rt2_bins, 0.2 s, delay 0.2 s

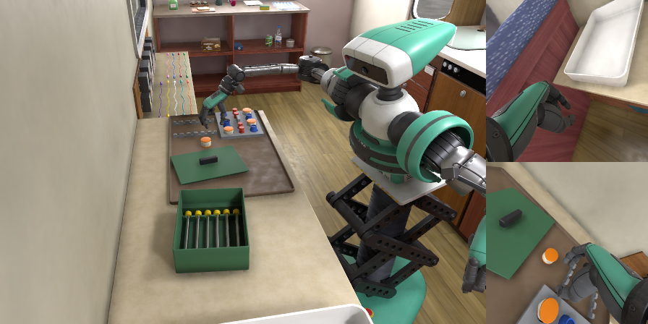R 506 -493 77, 0 0 -100, 100 -1 0, 49, tips 15 15 124, 24 78 125, 6 79 125, -10 40 66, -21 40 59. L 308 549 204, 0 0 -100, -78 -63 0, 4, tips 15 -33 124, 16 -61 125, 6 -43 74, -10 -40 66, -21 -39 60. Base. Camera 870 850 779, -29 -79 -54, -94 34 0

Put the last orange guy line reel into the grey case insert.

0 136 136 122 128 128 128 125 128 128 128 128 128 128 128 128 128 128 128 128 128 128 128 128 128 128 128 128 128 244 128 128 128 128 128 128 128 128 128 128 128 128 128 128 128 128 128 128
